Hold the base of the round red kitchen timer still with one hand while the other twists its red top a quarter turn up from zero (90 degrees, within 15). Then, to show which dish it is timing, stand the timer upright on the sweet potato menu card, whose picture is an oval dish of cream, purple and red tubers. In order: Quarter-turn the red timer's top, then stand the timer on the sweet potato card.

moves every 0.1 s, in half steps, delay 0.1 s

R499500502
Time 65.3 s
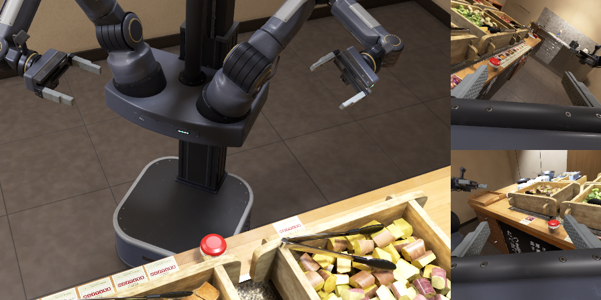C544 R435706513593507463463507407110e403659596 L578709527423507437440457568110e585695632

L493504497502500496500
L484510491504498491500
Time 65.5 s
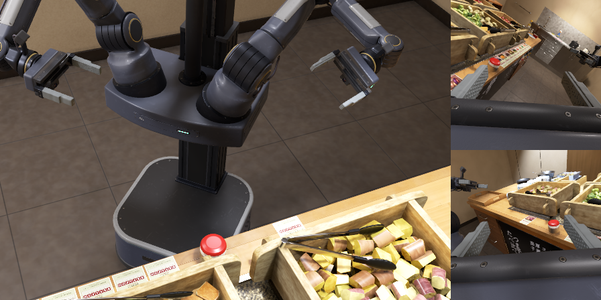C544 R435706513593507463463507407110e403659596 L578710527423507437440457568110e585695632

L471520481509494484500
L458532471513492475500
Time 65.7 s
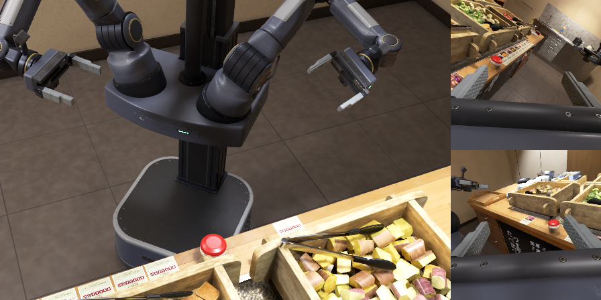C544 R435706513593507463463507408110e403659596 L576711526424512436438458566110e585693632

L449538465515492469500
L450540464516492468500
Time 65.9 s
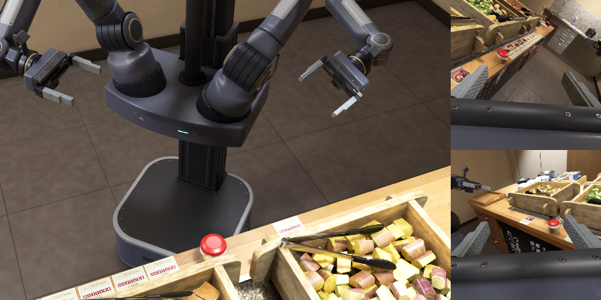C544 R435706513593507463463507408110e403659596 L571715522428523435432462562110e582689631

L452540464517492470500e470450479
L449540465517490470500
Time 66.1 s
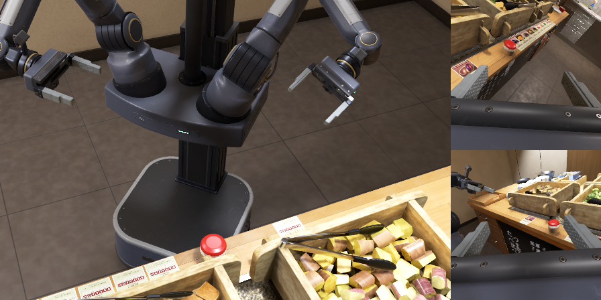C544 R435706513593507463463507408110e403659596 L565720518434536434425467557110e578682628

L451538466515490469500
L451538466515492469500
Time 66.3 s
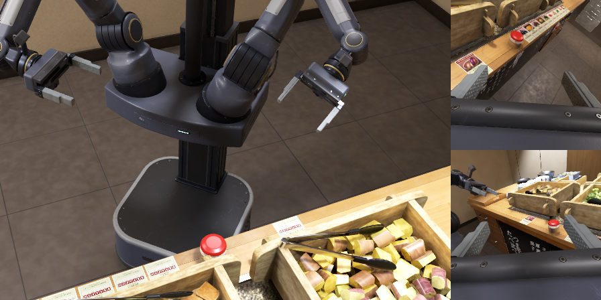C544 R435706513593507463463507408110e403659596 L560724514441547435420472552110e575677625

L453538467515492469500
R500498500 L453536467515490469500
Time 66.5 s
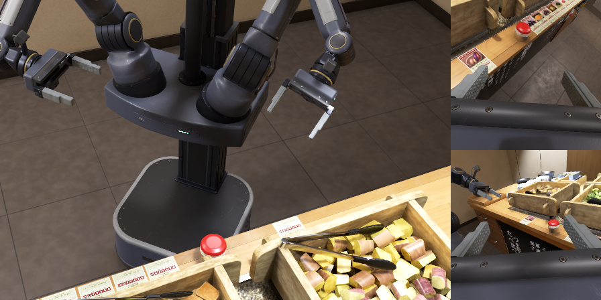C544 R435706513593507463463507408110e403659596 L554729510449558436415479549110e570671621

L450538464515490469500
L447540462515490469500
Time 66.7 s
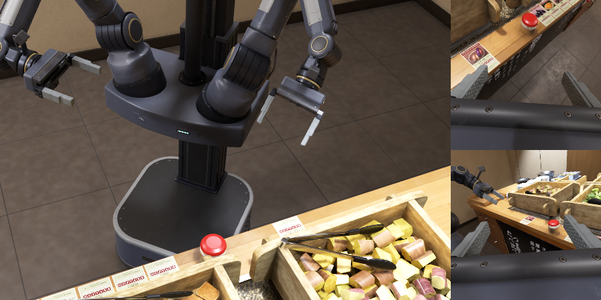C544 R435706513593507463463507408110e403659596 L549733506459567438411486544110e566665616

L440542457508488475500
L434542450496484483500
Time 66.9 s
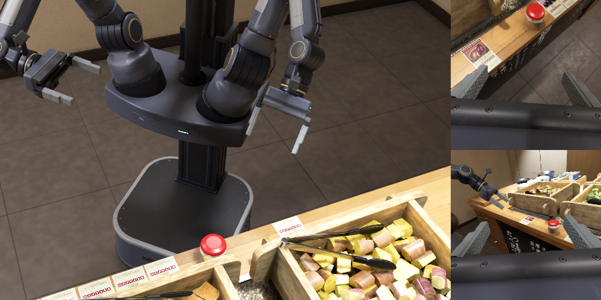C544 R435706513593507463463507408110e403659596 L543738501470575441408494540110e561659608

L436536451488484493500
L442530458483488499500
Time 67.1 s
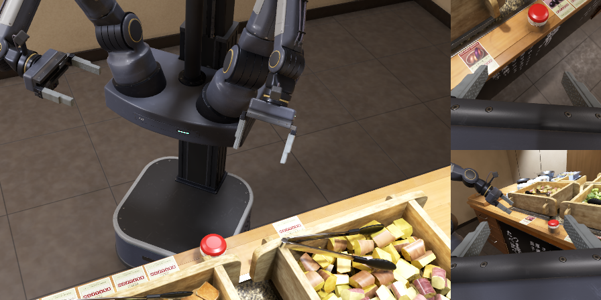C544 R435706513593507463462507408110e403659596 L536742495477575437406500534110e558655599

L448524463479490504500
L446526459476488505500
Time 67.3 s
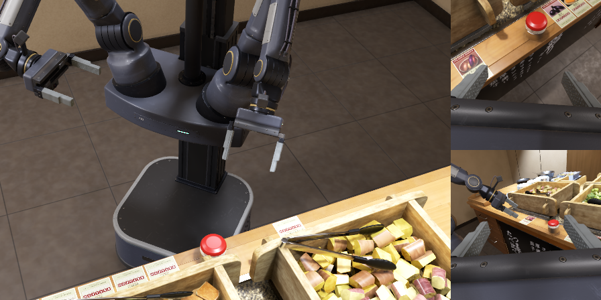C544 R435706513593507463463507408110e403659596 L530746491480570432405502530110e556653590

L442532452475486507500
L447538447473484506500
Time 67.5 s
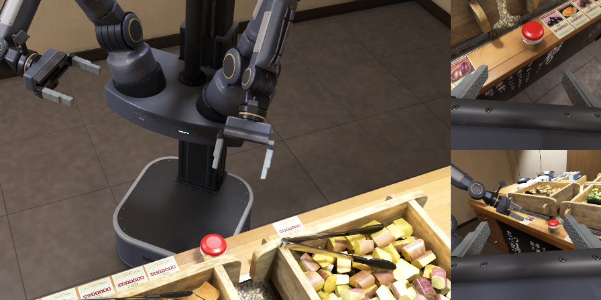C544 R435706513593507463462507408110e403659596 L524749486482564425403502525110e555652579

L455542448473484506500e558570307
L459542448474484504500
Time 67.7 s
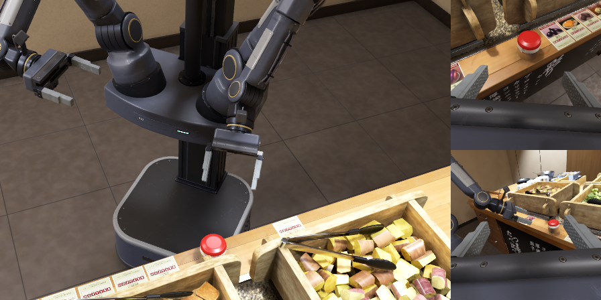C544 R435706513593507463462507408110e403659596 L518754480485556419402502519110e563656561

L468548447472484503500
L481556446472484503500
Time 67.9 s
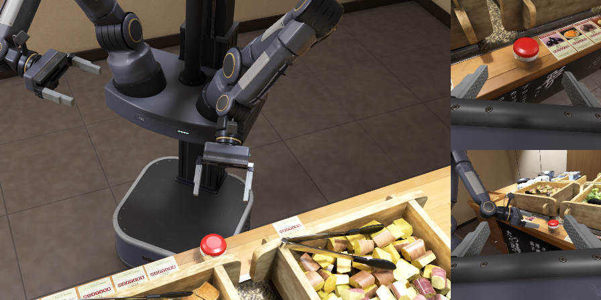C544 R435706513593507463462507408110e403659596 L514759474490548413401502513110e566665540

L490550457477486503500
L497532472486490503500
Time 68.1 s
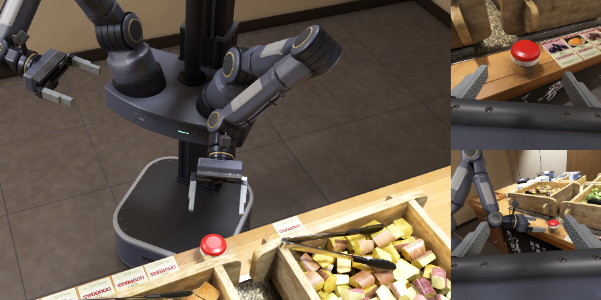C544 R435706513593507463462507408110e403659596 L512766468494539408400501507110e565679522

L501516487490494502500
L502504496496498500500
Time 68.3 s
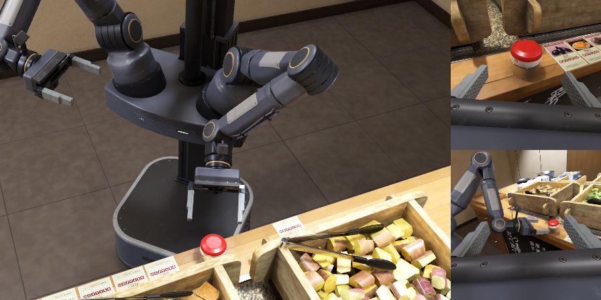C544 R435706513593507463463507408110e403659596 L512768466497535406400500503110e564687514

hold
hold
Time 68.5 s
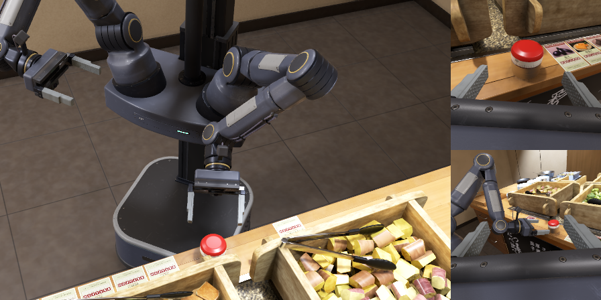C544 R435706513593507463463507408110e403659596 L512769465497534406400500503110e563689512

hold
hold
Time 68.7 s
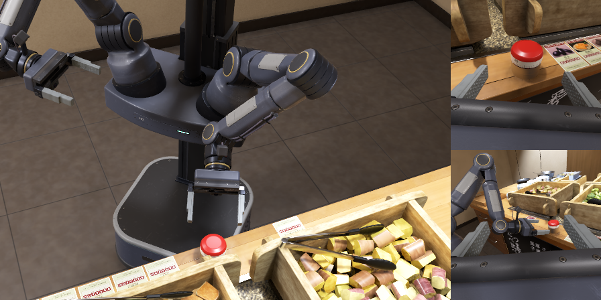C544 R435706513593507463463507408110e403659596 L512769465497534406400500503110e563689512

hold
L501498503
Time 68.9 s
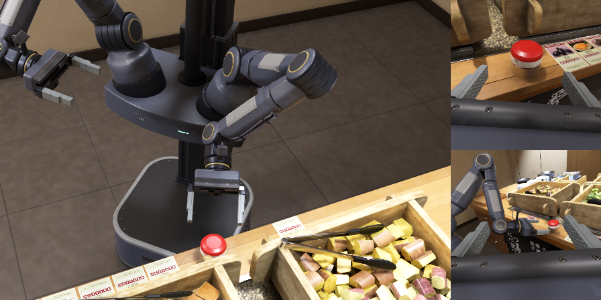C544 R435706513593507463463507408110e403659596 L512769465497534406400500503110e563689512

hold
L501498503
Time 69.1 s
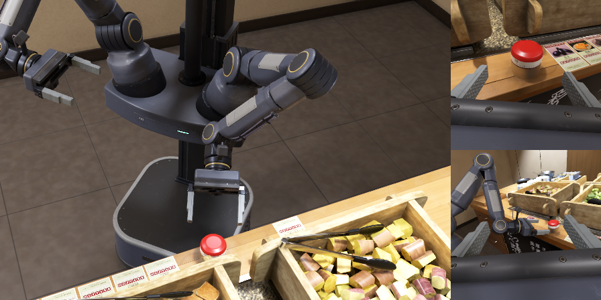C544 R435706513593507463463507408110e403659596 L512769465497534406400500503110e563689513

hold
hold
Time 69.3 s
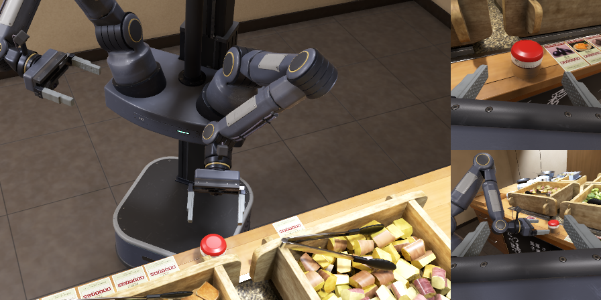C544 R435706513593507463463507407110e403659596 L512769466497534406400500503110e563689513

L499504491500500500490
L499512478500500500484
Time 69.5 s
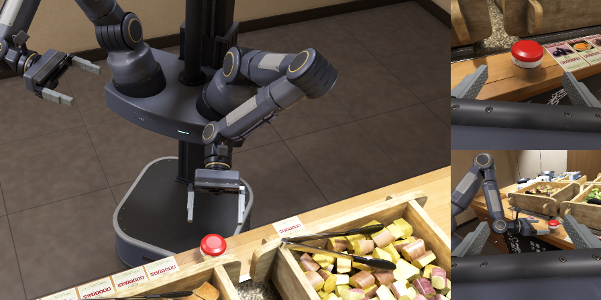C544 R435706513593507463463507407110e403659596 L512769465497534406400500503110e563689513

L499522461
L499528447500500500478
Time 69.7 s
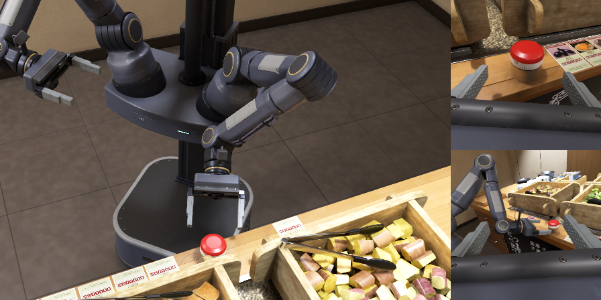C544 R435706513593507463463507408110e403659596 L512771462497534406400500503110e563690512

L499528445
L498524449
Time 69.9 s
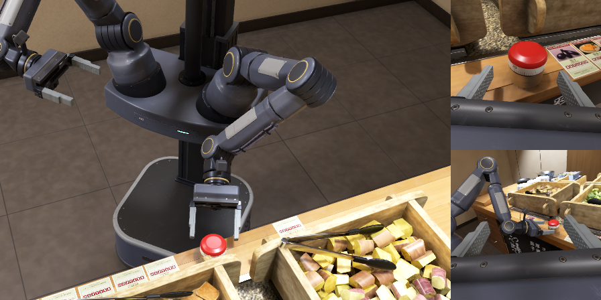C544 R435706513593507463463507408110e403659596 L512774455498534406400500503089e563693510

L499518462
L499510476
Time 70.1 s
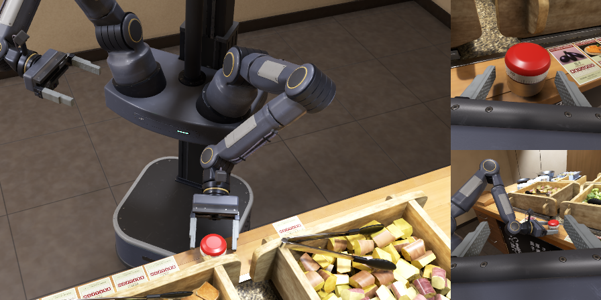C544 R435706513593507463463507408110e403659596 L512777450498534406400500503088e563696508

L500502489
L501498498
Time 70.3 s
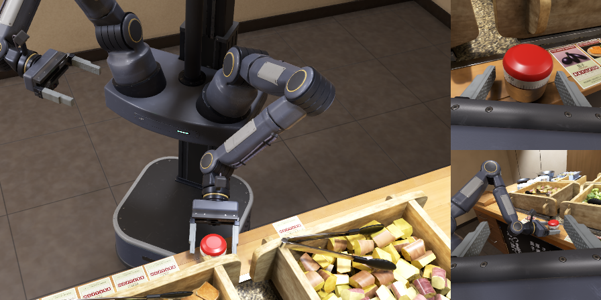C544 R435706513593507463463507408110e403659596 L512778448497534406400500503088e563697507

hold
hold
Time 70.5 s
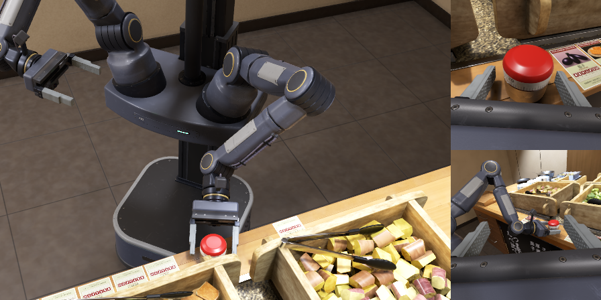C544 R435706513593507463463507408110e403659596 L512778448497534406400500503088e563697507

L500502500499500502486
L500504500499500502460
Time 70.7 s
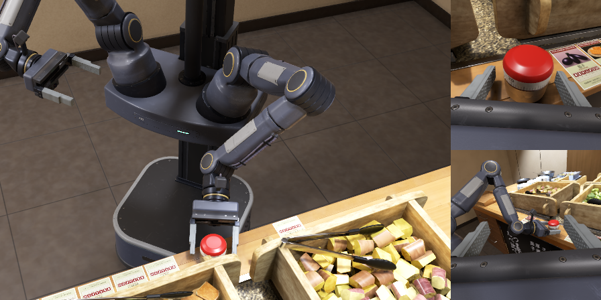C544 R435706513593507463463507408110e403659596 L512778448497534406400500503088e563697507

L500502500500500500460
L500500500500500500461
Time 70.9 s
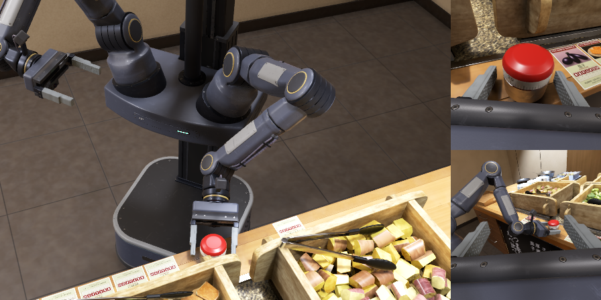C544 R435706513593507463463507408110e403659596 L512778447497534406400500503077e563698507

hold
hold
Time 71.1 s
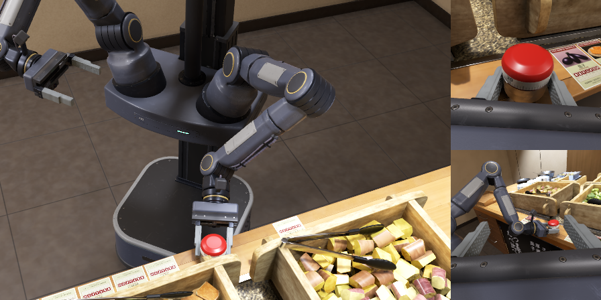C544 R435706513593507463463507408110e403659596 L511778447497534406400500503061e563698507

hold
R502500501 L501496503
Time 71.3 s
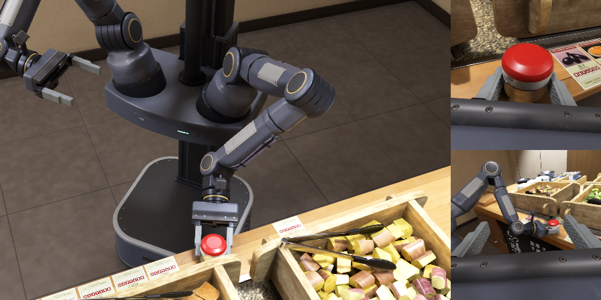C544 R435706513593507463463507408110e403659596 L511778447497534406400500503061e563698507

R515504495498498506500 L501482503
R529508488495496511500 L499462502501502498500
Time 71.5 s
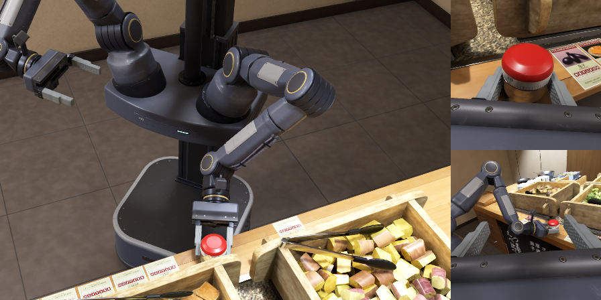C544 R435706512593507463463506407110e403659596 L512778447497534406400500503061e563698507

R549514477492494518500 L497452501501510494500
R565518469492492525500 L497454503500518489500
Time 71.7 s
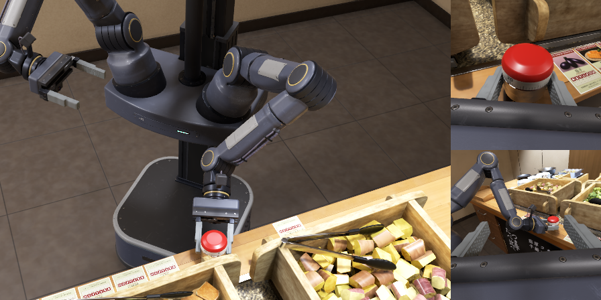C544 R439708511593511465464503407110e404659595 L511773447496535406400501504061e564694509

R574522464490490528500 L498460504501524483500
R574522464489490530467 L499468506500526480500
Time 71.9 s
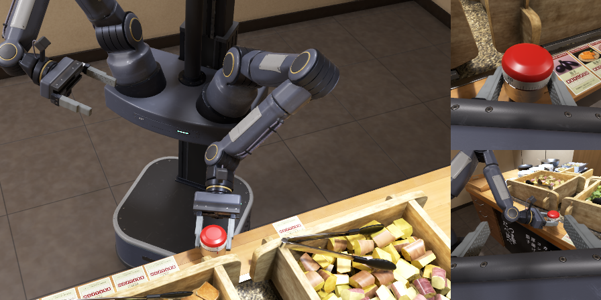C544 R447710506593520468468496405110e405658593 L511769447490535407401506513061e565689513

R572522463489492530500 L500474511500528480500
R572522463490492528500 L500476515502530481500
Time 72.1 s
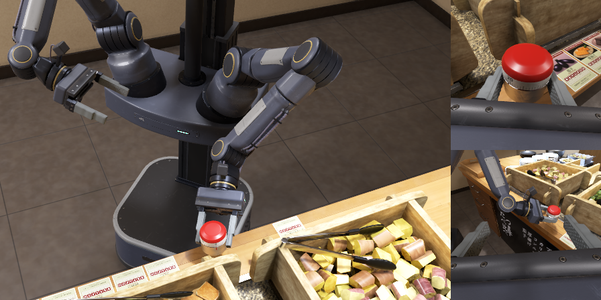C544 R455712502591529470472489405110e408658590 L511766448484536408403513522061e566684517

R572522463490490528500 L503478519502528481500
R570524463489490530500 L504482521502528481500
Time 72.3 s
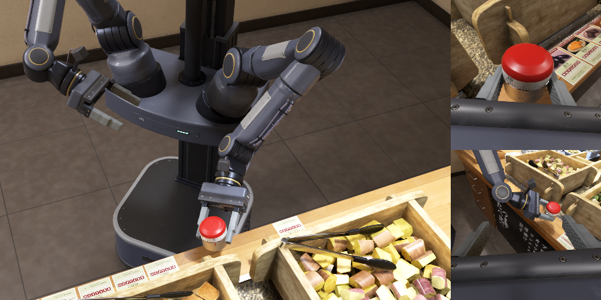C544 R463715498588538472478482404099e411659586 L511764450476539411408520533061e568680522

R570522463488492528500 L508486523500528480500
R573522461488492528500 L509488525500530478500
